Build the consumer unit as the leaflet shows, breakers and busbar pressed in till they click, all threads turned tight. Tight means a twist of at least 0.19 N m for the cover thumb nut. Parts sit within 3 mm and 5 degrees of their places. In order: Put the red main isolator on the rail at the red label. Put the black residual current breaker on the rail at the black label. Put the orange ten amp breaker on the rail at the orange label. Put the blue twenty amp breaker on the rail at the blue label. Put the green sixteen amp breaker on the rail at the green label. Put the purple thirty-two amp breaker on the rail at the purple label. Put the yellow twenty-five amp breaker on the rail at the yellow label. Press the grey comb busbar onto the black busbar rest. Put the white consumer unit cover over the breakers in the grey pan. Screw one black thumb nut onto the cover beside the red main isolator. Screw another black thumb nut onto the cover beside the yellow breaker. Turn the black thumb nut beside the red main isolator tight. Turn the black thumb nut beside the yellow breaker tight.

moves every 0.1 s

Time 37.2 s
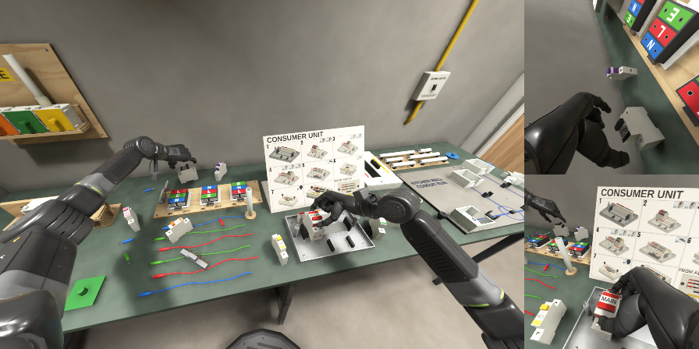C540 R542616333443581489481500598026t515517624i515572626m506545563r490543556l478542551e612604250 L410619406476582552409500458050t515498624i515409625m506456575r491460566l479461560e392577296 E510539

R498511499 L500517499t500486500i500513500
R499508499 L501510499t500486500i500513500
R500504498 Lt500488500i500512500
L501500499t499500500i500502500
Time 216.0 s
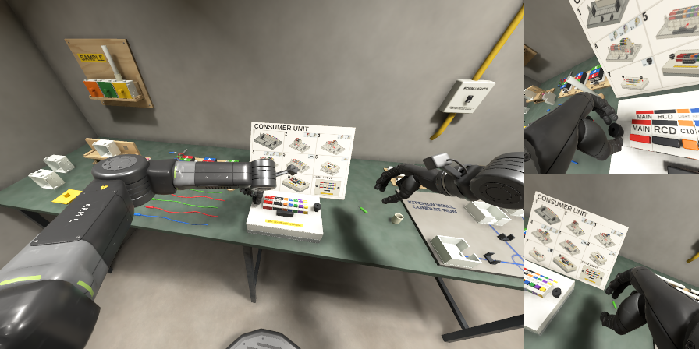C540 R584588332468594514518491598031t515524624i523570625m506570625r490540565l479539560e635552233 L492620357499600500538500407030t515476624i524431625m507431625r490460565l478461559e424562317 E510539

L499500499500500500500
hold
hold
L499499499500501500500t500497500i500504500m500504500
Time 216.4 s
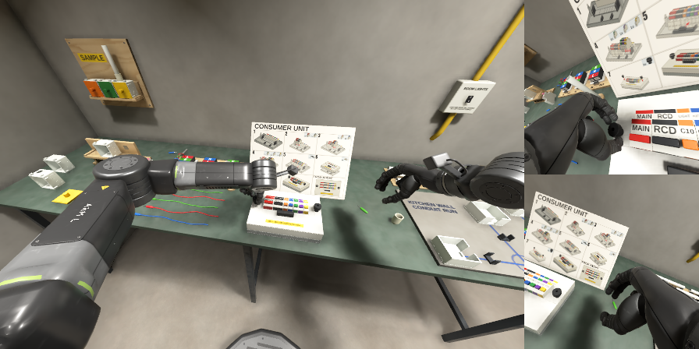C540 R584588332468594514518491598031t515524624i523570625m506570625r490540565l479539560e635552233 L493620357499600500538500407030t515476624i524431625m507431625r490460565l478461559e425563318 E510539

L499499499500502500500t500496500
L499499499500502500500i500504500m500504500
L499499499500503500500t500501500i500504500m500504500
L499499500500505500500i500504500m500504500
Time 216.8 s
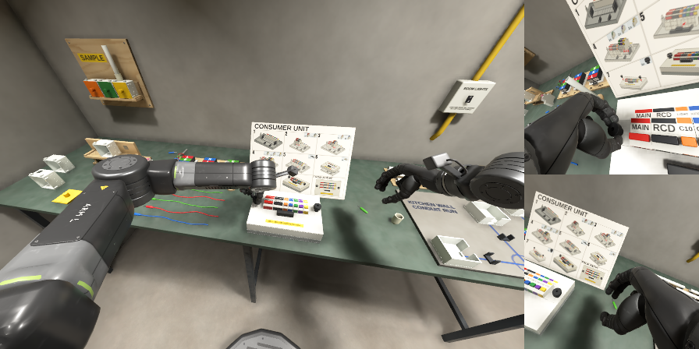C540 R584587332468594514518491598031t515524624i523570625m506570625r490540565l479539560e635552233 L493620357499600500535500406023t515473624i524436625m507435625r490460565l478461559e424562318 E510539

L499499500500509500500t500495499i500501499m500501499
L499499499500523499500t501485497i499505498m499504498r500500498l501500498
L499499499500538499500t502477493i498508497m499508496r500500497e467494490
L499499499500548499500t502478493i498509497m499510496l501500497
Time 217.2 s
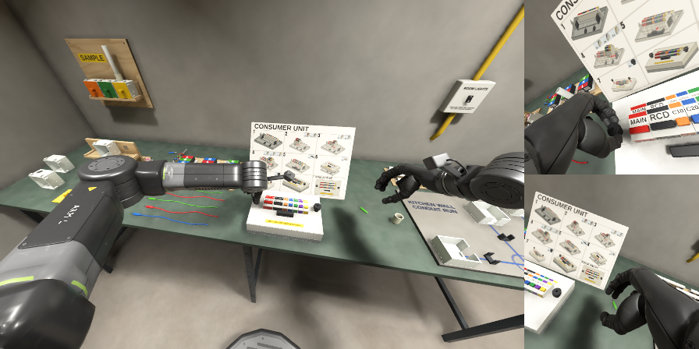C540 R584588332468594514518491598031t515524624i523570625m506570625r490540565l479539560e635552233 L493620357499600499515500401019t516471624i524438624m506437624r490460564l479461558e417561315 E510539

L499499500500550500500t500478493i499511497m500510496r500500497e464492486
L499499500500550500500t498479493r500500497l500500498
L500499500500549500500t497479493r500500497l500500498e478490490
L500499499500545499500t496479492r500500497l500499498e485486493
